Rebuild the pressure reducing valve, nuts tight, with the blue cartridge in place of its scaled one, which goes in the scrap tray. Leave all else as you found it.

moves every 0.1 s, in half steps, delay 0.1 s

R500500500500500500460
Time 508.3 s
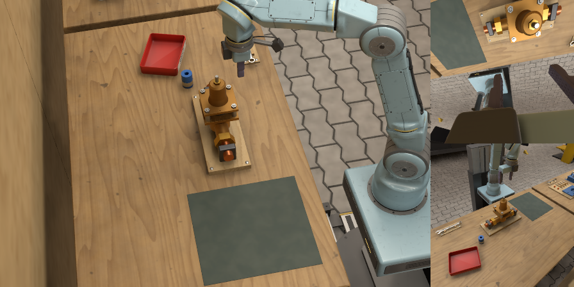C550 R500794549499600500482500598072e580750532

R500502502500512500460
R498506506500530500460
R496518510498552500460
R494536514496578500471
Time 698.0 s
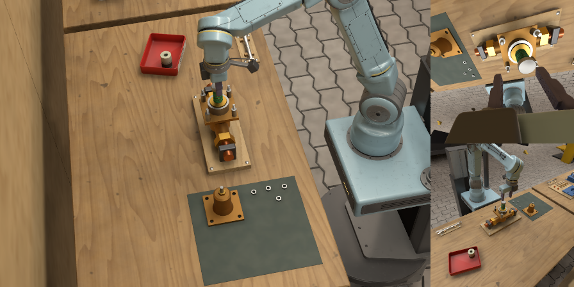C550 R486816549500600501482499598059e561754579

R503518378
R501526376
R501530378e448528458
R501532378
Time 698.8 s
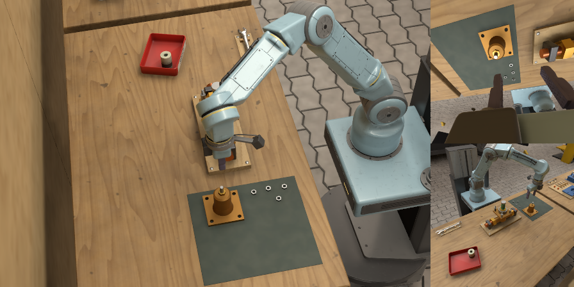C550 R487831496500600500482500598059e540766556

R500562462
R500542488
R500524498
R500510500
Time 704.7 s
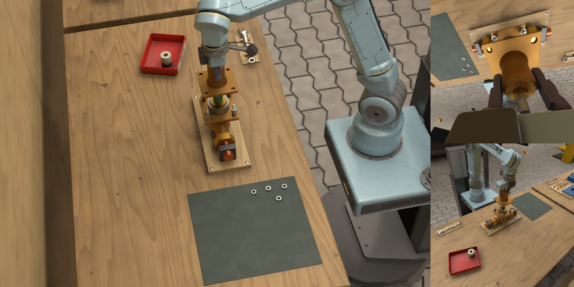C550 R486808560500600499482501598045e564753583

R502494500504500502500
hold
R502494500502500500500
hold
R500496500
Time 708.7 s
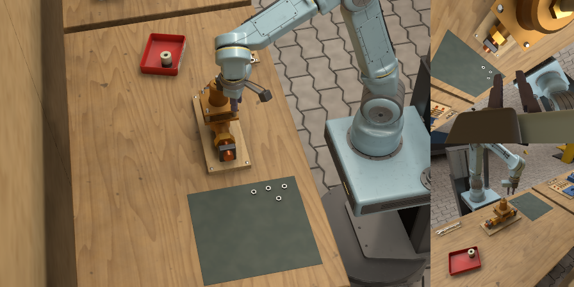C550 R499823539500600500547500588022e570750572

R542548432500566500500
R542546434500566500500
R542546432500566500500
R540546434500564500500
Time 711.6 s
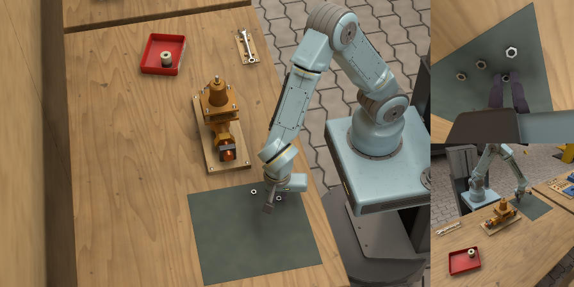C550 R522868504500600502600500492012e555759549

hold
hold
R500498500500500500490
hold
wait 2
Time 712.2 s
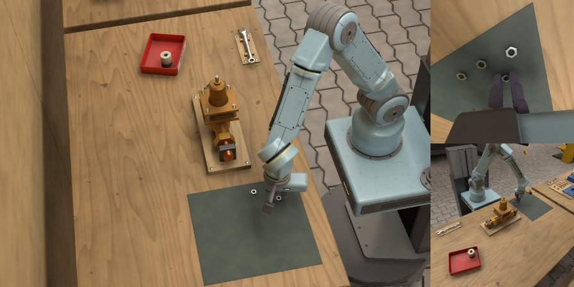C550 R522868504500600502600500492012e555759550

hold
R492484514500498500500
R484466532500496500500
R474450556498494500500
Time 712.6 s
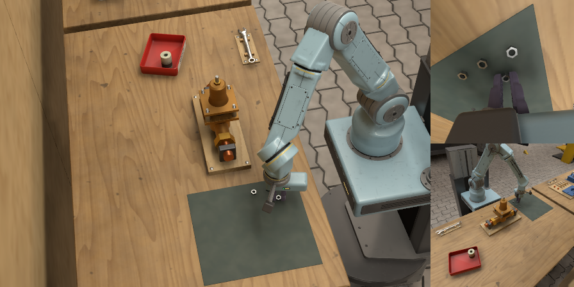C550 R521866506500600502600500493012e557757553

R464440572500490502500e530476558
R458434584500488502500
R456432588500488500500
R456432588500488500500
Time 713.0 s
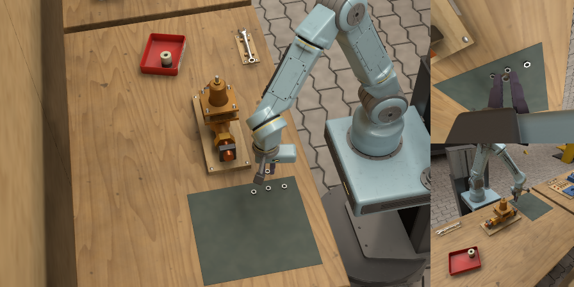C550 R512852522499600501600501501012e564752565

R456432588500488500500
R458434588502488500500
R458434586502488502500
R456436584500488502500
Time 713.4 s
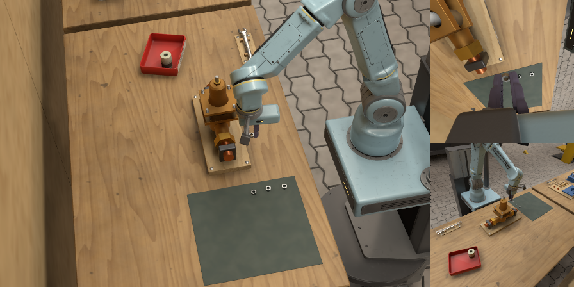C550 R504839539499600502600501509012e569750570

R460442578500490500500
R470462560500492500500
R480482540
R490500518500498500500
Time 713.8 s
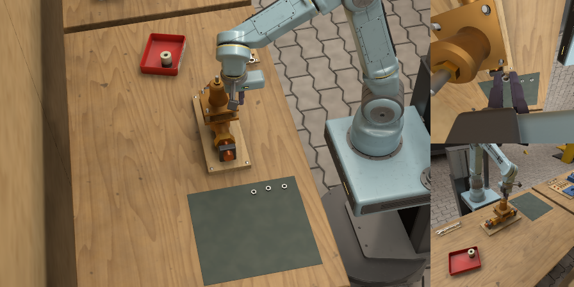C550 R495826557498600501598502517012e571750575

R496510504
R500508500
R500504500
R500504500
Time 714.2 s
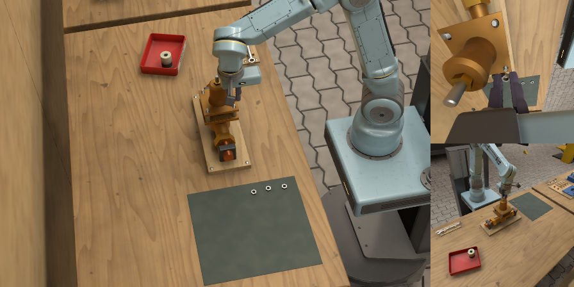C550 R494828558498600501598502518012e570750575

hold
hold
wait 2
R500508498
R500516498
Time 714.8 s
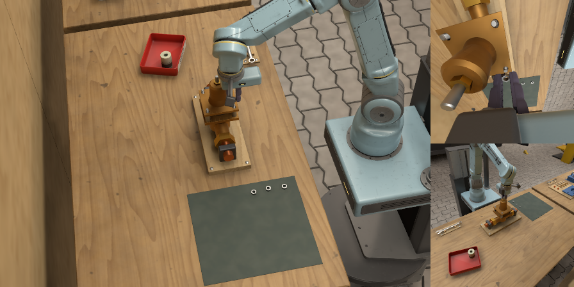C550 R494828558498600501598502518012e570750575

R500516500
R500512500
R500510500
R500510500500506500500
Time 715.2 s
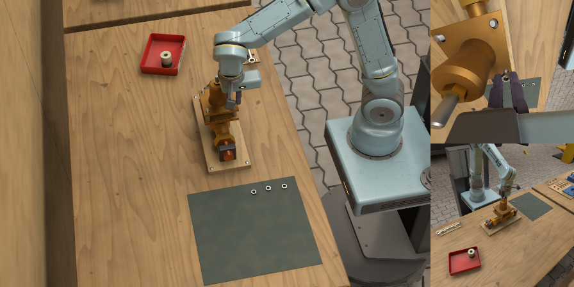C550 R494831558498600501598502518012e569750575

R500506502500542502500
R500502504500582502500
R502502504498600502500
R502502504498604502500
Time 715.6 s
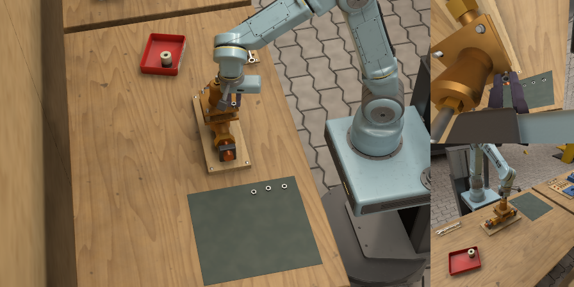C550 R494832559498600502597502477012e569750573

R502502502498604502500
R504502502498602502500e504500498
R504502500498602504500
R504502500498604502500
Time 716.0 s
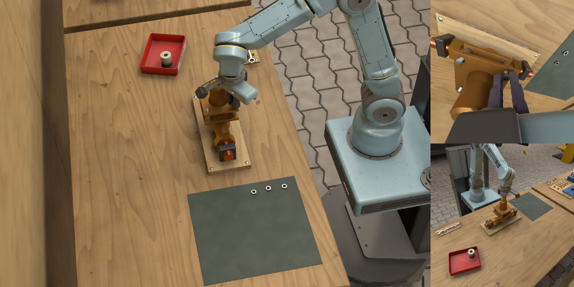C550 R495832559498600502561502421012e569750572

R502500500498578502500
R500496498500534502500
R498494498500508500500
hold
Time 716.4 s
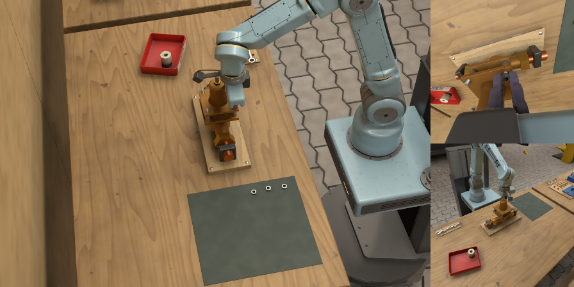C550 R495832560499600502511502401012e570750571

hold
R498494500500500502510
R496496502500492502506
R494498500500456500500
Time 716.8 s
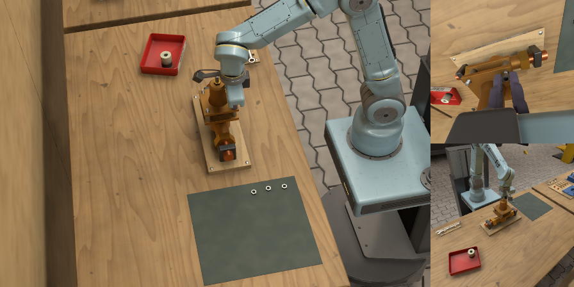C550 R495832560498600502510502401014e570750571

R492500500502418500500
R494500498502400500500
R498500494502398498497
R500500494504424500500
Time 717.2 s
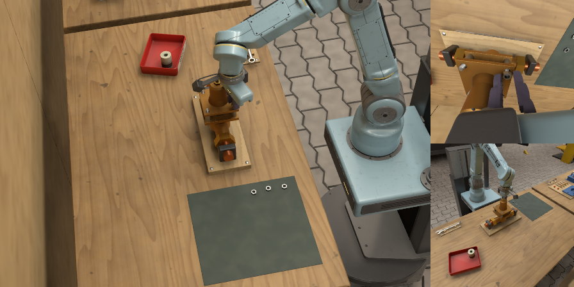C550 R494832559497600502566503425016e569750573

R504500494506468506500
R510500502506494508500
R518500516504500504500
R516500520
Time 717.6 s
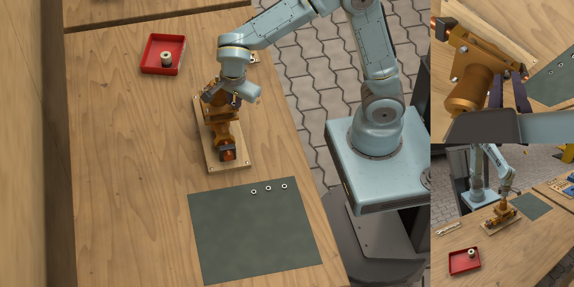C550 R494832560492600505582509444015e573749572

R506500516
R488500502
R480502484
R478500472
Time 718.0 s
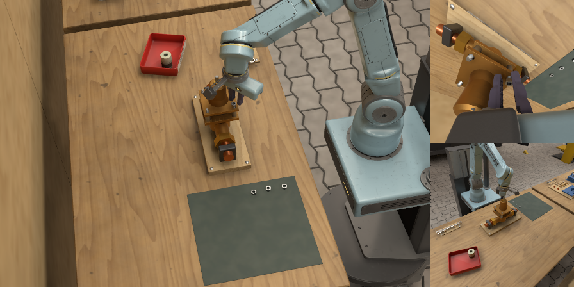C550 R495832562493600505582509443016e571749572

R474500470
R484500478
R496500486
R512500498
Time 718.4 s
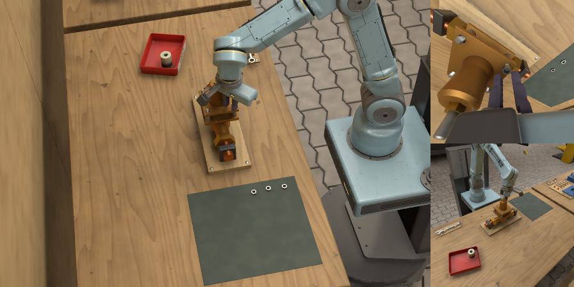C550 R491832556493600505582509443015e568750571

R520500514
R522500526
R528500532
R520500524
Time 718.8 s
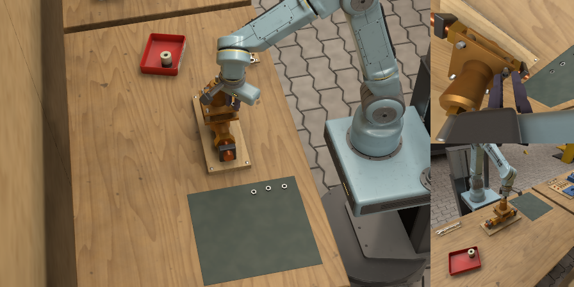C550 R494832560492600505582510443015e573749572

R504500514
R488500500
R480502484
R478500474e476506504
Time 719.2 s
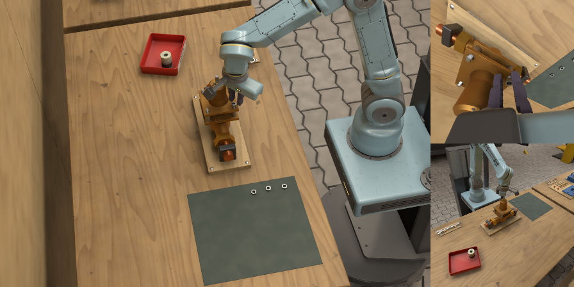C550 R495832562493600505582509443016e571749572

R474500470
R484500478
R496500486
R512500502
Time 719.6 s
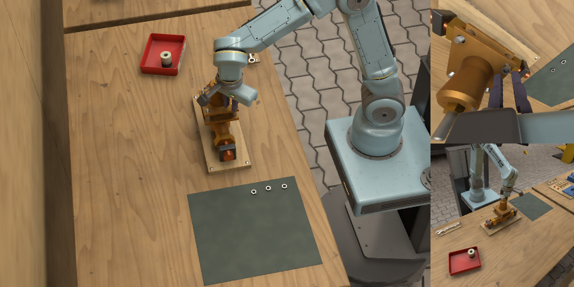C550 R491832556493600505582509443015e568750572

R520500514
R522500524
R528500532
R520500524
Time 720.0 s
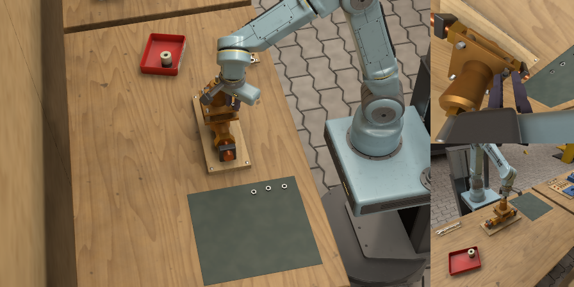C550 R494832560492600505582510443015e573749573

R504500514
R488502500
R480502484
R478500472
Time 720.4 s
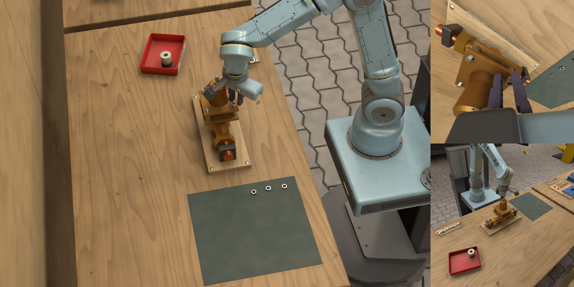C550 R495832562493600505582509443015e572749573

R474500470
R484500478
R496500486
R512500500
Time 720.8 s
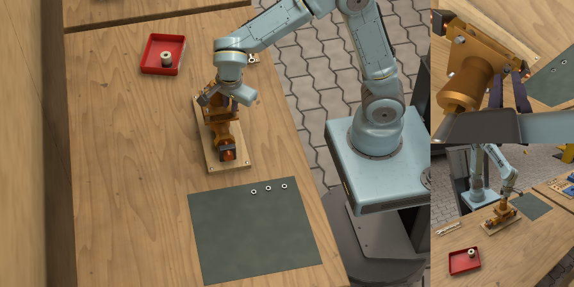C550 R491832556493600505582509443015e568750572

R520500516
R522500526
R528500528
R520500522
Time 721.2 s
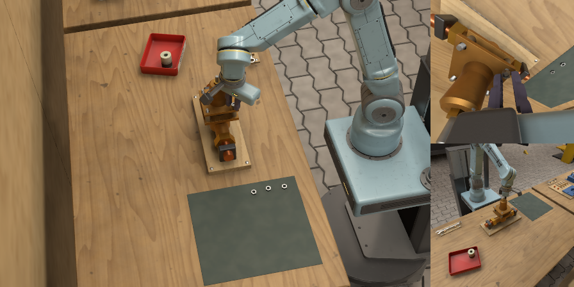C550 R494832560492600505582509443015e572749573

R506500514
R488500502
R480502484
R478500472
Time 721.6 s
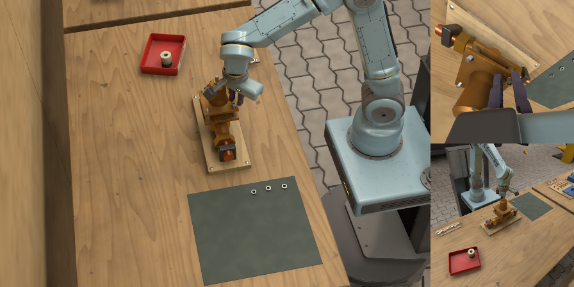C550 R495832562493600505582509443016e571749573

R474500470
R484500478
R496500486
R512500500
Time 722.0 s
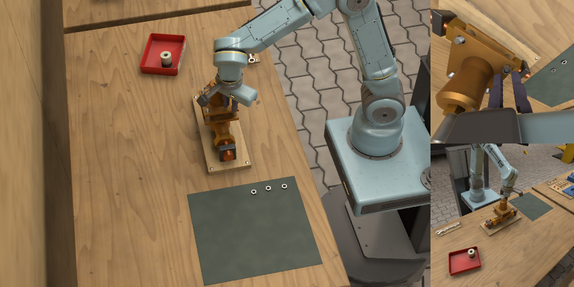C550 R491832556493600505582509443015e568750572

R520500514
R522500524
R528500530
R520500520
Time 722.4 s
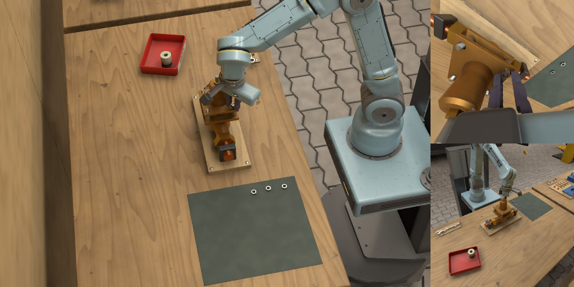C550 R494832560492600505582510443015e572749573

R506500506
R496500500
hold
hold
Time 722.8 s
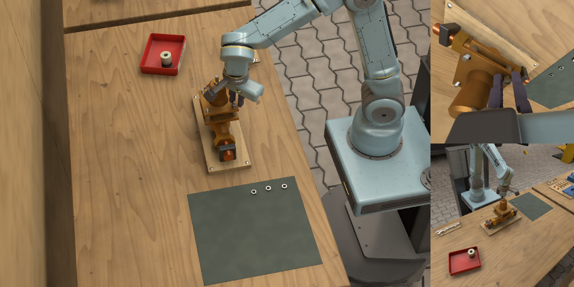C550 R495832561493600505582509443015e572749573

R498500500
R496500502
R494500502
R490500494
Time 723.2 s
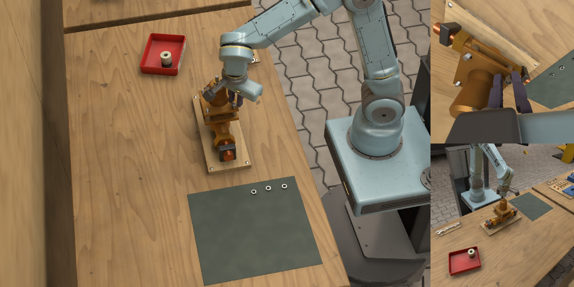C550 R495832561493600505582509443015e572749573

R484500484
R478502476
R478502474
R488500480
